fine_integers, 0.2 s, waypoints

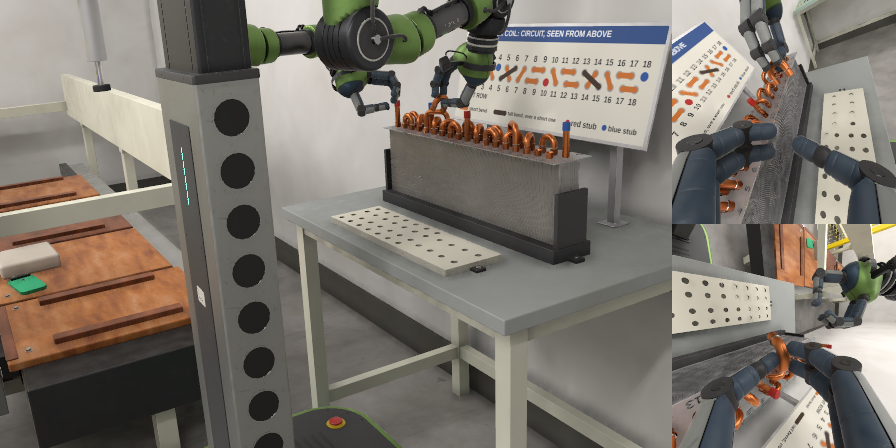R 386 -28 314, -10 77 -63, -5 63 78, 7, tips 0 -13 145, 12 12 147, -12 11 147. L 340 100 294, 47 -75 -46, -82 -19 -53, 14, tips 0 16 129, 12 -15 131, -12 -15 131. Base. Camera -520 -1291 522, 43 86 -29, 88 -46 -7
38593,-2839,31428,1405,-27702,-13220,727,0,-1305,14490,1151,1154,14660,-1152,1109,14680,34011,10007,29376,17156,-18684,15127,1431,0,1623,12925,1152,-1522,13050,-1152,-1514,13052,0,0,0

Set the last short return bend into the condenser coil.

40860,-4400,32010,-1756,-28758,-12349,0,0,-882,14341,1151,680,14479,-1152,691,14519,34896,11998,29307,15784,-21084,15494,1439,0,1616,12931,1151,-1468,13077,-1151,-1554,13012,-4,-5,0
